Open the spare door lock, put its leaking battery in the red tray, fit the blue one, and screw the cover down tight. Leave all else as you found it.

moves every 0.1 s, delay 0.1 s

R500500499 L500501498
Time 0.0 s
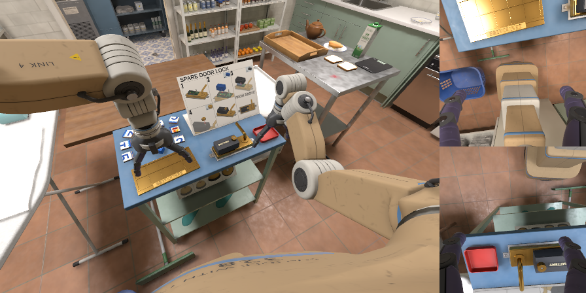C551 R550632365500600500405500468126t500426646i500574647e557594301 L459610321500600500595500532126t500575646i500426647e427522281 E481551

B500495500
B501484500
B502469500
R503502500 B503456499
B504448499
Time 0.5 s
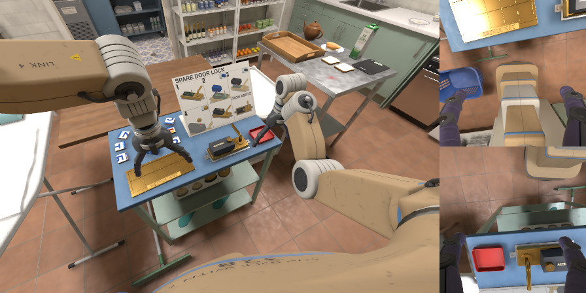C551 R551631365500600500405500468126t500426646i500574647e556594301 L459610321500600500595500532126t500575646i500426647e426522280 E481551

L501500500 B504446500
B503450500
B503458499
B502470499
B501485499
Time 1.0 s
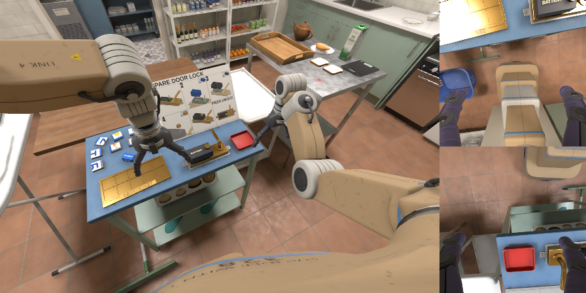C551 R550632365500600500405500468126t500426646i500574647e556594301 L458610321499600499595501532126t500575646i500426647e426522280 E481551

B502493494
L498501497 B506493484
B511488472
B516482460
B520477449
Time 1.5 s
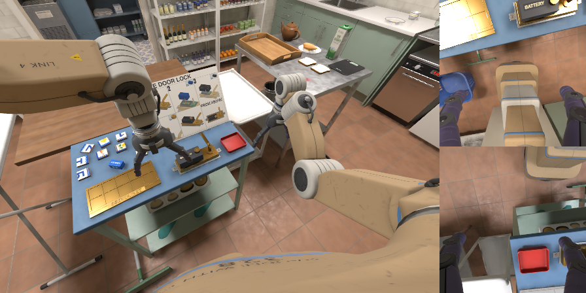C551 R550631366500600500405500468126t500426646i500574647e556594301 L459610321500600500595500532126t500575646i500426647e427522279 E481551

B523474440
B525470433
B527467427
B528466424
B529464421
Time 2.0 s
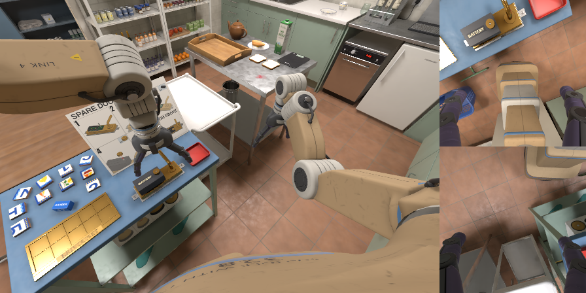C551 R550631365500600500405500468126t500426646i500574647e558594301 L459610321500600499595500532126t500575646i500426647e428522281 E481551

B528465424
B528466426
B525470433
B523473439
B520477448
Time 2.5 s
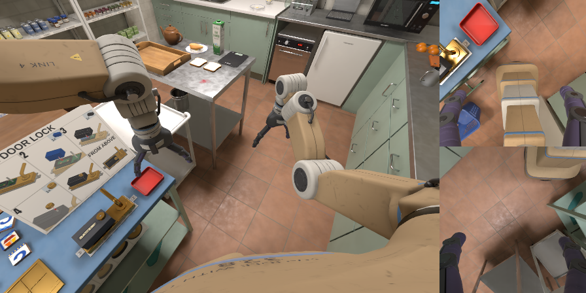C551 R550632365500600500405500468126t500426646i500574647e555594300 L459610321500600499595501532126t500575646i500426647e425522277 E481551

B516481458
B511487471
B507493483
hold
hold
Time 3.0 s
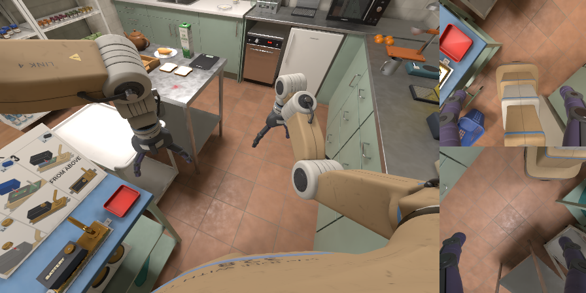C551 R550632365500600500405500468126t500426646i500574647e557594301 L459610320500600499595501532126t500575646i500426647e427522280 E481551

hold
hold
hold
hold
hold
R500504499e499503501 L500504498e501504500
